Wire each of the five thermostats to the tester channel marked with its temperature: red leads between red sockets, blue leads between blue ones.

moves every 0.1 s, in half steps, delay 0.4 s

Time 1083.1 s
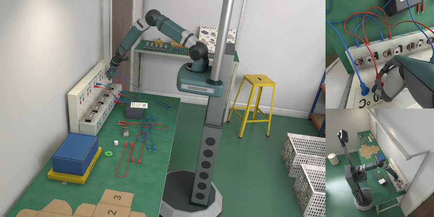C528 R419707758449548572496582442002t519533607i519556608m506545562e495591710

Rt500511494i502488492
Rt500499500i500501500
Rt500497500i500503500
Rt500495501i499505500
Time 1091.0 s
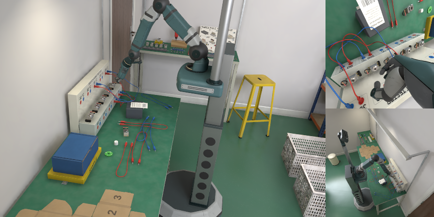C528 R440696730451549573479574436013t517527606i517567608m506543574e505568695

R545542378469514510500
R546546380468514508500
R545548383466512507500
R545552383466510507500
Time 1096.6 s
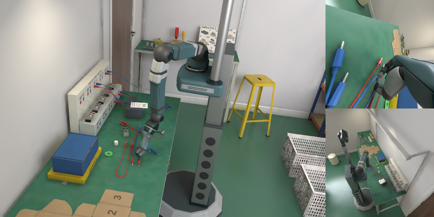C528 R484750583449585508495506400000t517539607i519552609m507543565e510613609

R499426510499520479500
R501428513502520480500
R501428516503516482500
R501430521505512485500
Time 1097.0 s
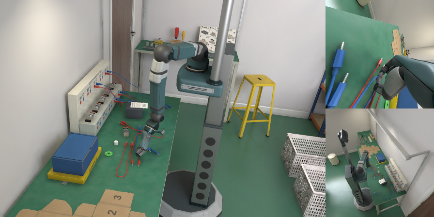C528 R485749583450586509494506400000t517539607i519552609m507545563e510611609

R501430525510508489500
R502432529513502490500
R502434529514500492500
R502434529514500492500
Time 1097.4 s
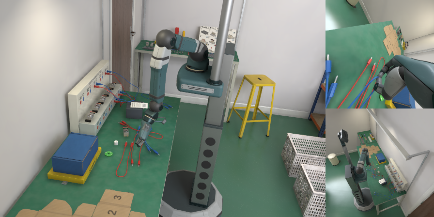C528 R486734586464592515481508402000t517539607i519552609m507545563e512594614

R501434532514500492500
R501434532514502492500
R501434532513502490500
R501434532514502489500
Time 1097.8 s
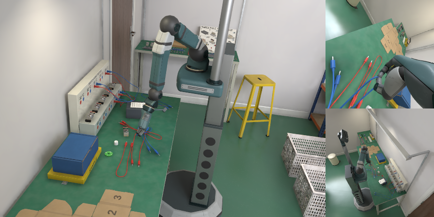C528 R487720591471593522479517404000t517539607i519552609m507545563e516579621

R500436535513504487500
R500436535515506486500
R500438535514508484500
R499438536514508484500
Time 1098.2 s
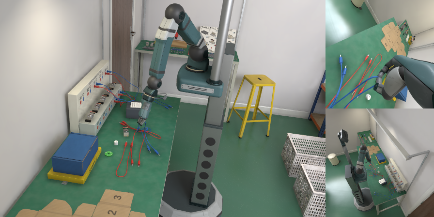C528 R488707598477592531480526406000t517539607i519552609m507545563e522566630

R498440534512506485500
R500446531513506487500
R500466519
hold
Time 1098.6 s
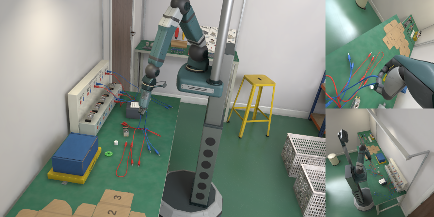C528 R489694605486590540480537409000t517539607i519552609m507545563e528557640

R498498501502500499500
hold
hold
hold
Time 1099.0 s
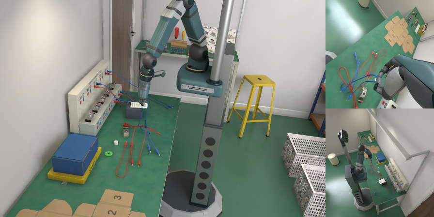C528 R489683611495588547479546413000t517539607i519552609m507545563e533552646

hold
hold
R500478500502502496500
R498456501505502492500
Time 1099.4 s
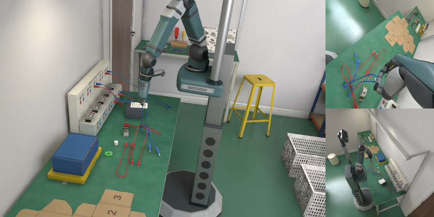C528 R489683611496588548480546414000t517539607i519552609m507545563e533552646

R498444501508502490500
R498444501508502490500
R497444499508504490500
R497444499508504490500
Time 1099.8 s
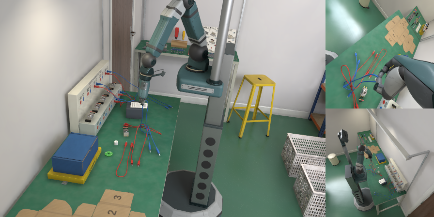C528 R489682611497587549480547414000t517539607i519552609m507545563e533551647

R500446500508504490500
R500450500508502490500
R500468500
hold
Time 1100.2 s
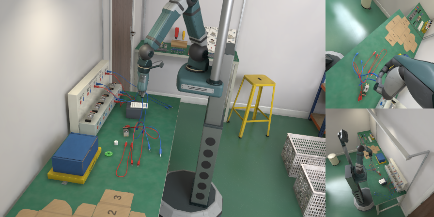C528 R489670611503585553481553417000t517539607i519552609m507545563e537549650

hold
hold
hold
hold
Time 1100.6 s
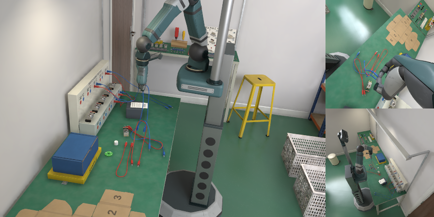C528 R489660612509582557483558420000t517539607i519552609m507545563e539548652

hold
hold
hold
hold
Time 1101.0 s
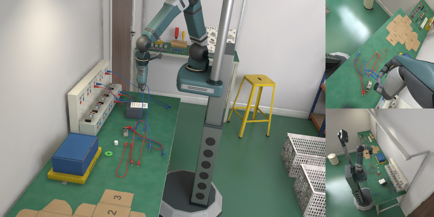C528 R489660612509582557483558420000t517539607i519552609m507545563e539548652

R499476498502502496500
R499452498504504495500
R499436498504504495500
R500436500504502495500
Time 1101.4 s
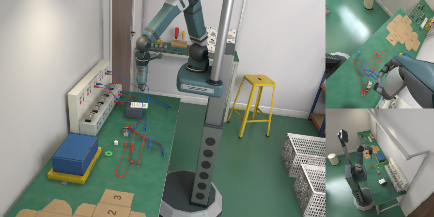C528 R489660612509582557483558420000t517539607i519552609m507545563e539548652

R499438498504502495500
R501444497504504495500
R501464497
hold
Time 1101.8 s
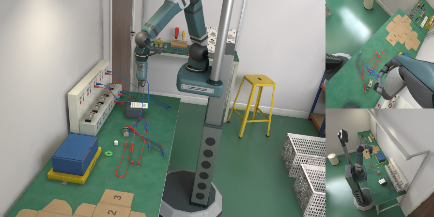C528 R489653611512580559483560422000t517539607i519552609m507545563e541547654

hold
hold
hold
hold
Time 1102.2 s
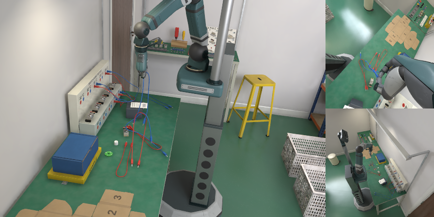C528 R489642611515578560483562423000t517539607i519552609m507545563e543546656

hold
hold
R500494500
R500466500
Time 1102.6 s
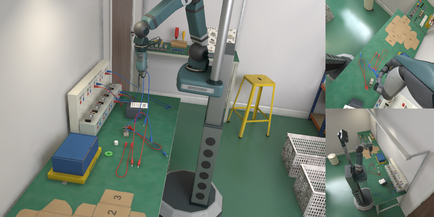C528 R489642611515578560483562423000t517539607i519552609m507545563e543546656

R500452500
R500518500
R500584500
R498520501
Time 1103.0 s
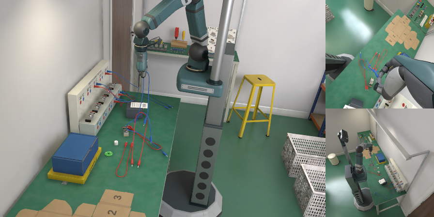C528 R489641611516578560483562424000t517539607i519552609m507545563e543546656

R497418499
R504458502
R505556504
R497522499
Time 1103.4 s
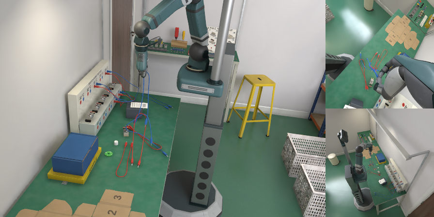C528 R489644611516578560483562424000t517539607i519552609m507545563e542546655

R495422496
R504426502
R507500507
R497536499
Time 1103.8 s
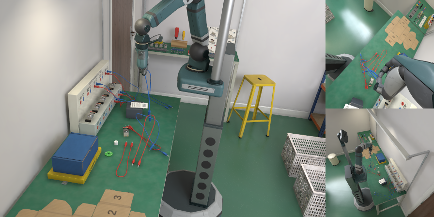C528 R490641612515578560483562423000t517539607i519552609m507545563e543546655

R493522493
hold
R506498506
hold
